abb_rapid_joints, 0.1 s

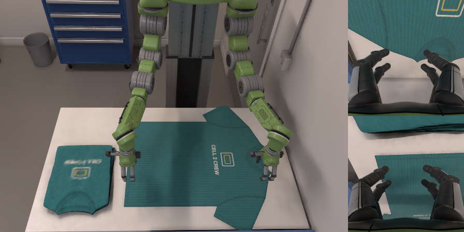R joints 10 28 49 21 138 122 -53, 631 -298 120, -1 0 -100, -100 0 1, 73, tips 18 -44 147, 18 44 147, -18 44 147, -18 -44 147. L joints 11 29 43 30 135 127 124, 630 299 121, -1 0 -100, -100 0 1, 73, tips 18 45 147, 18 -44 147, -18 -45 147, -18 45 147. Torso joints 729. Base. Camera 1385 -154 1336, -66 3 -75, 2 100 3
T_ROB_R: MoveAbsJ [10.4,28.3,49.0,21.0,137.9,122.2,-52.6], vmax, fine, tool0;
T_ROB_R: g_MoveTo 72.6;
T_ROB_R: Set_thumb [18.4,-44.3,146.9];
T_ROB_R: Set_index [18.4,44.3,146.6];
T_ROB_R: Set_middle [-18.4,44.3,146.6];
T_ROB_R: Set_ring [-18.4,-44.2,146.6];
T_ROB_L: MoveAbsJ [10.5,28.5,43.4,29.6,134.9,127.1,124.3], vmax, fine, tool0;
T_ROB_L: g_MoveTo 72.6;
T_ROB_L: Set_thumb [18.4,44.7,146.6];
T_ROB_L: Set_index [18.4,-43.9,146.8];
T_ROB_L: Set_middle [-18.4,-44.7,146.6];
T_ROB_L: Set_ring [-18.4,44.7,146.8];
Set_torso [728.8];
Set_base [0.0,0.0,0.0];

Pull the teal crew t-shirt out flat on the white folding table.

T_ROB_R: MoveAbsJ [10.3,29.1,44.0,22.4,140.7,117.2,-50.1], vmax, fine, tool0;
T_ROB_R: g_MoveTo 73.1;
T_ROB_R: Set_thumb [18.4,-44.5,146.9];
T_ROB_R: Set_index [18.4,44.8,146.7];
T_ROB_R: Set_middle [-18.4,44.6,146.6];
T_ROB_R: Set_ring [-18.4,-44.6,146.6];
T_ROB_L: MoveAbsJ [10.4,29.5,38.0,31.0,138.1,121.8,127.7], vmax, fine, tool0;
T_ROB_L: g_MoveTo 72.4;
T_ROB_L: Set_thumb [18.4,44.5,146.6];
T_ROB_L: Set_index [18.4,-43.4,146.7];
T_ROB_L: Set_middle [-18.4,-45.0,146.6];
T_ROB_L: Set_ring [-18.4,45.1,146.8];
Set_base [0.0,0.1,0.0];
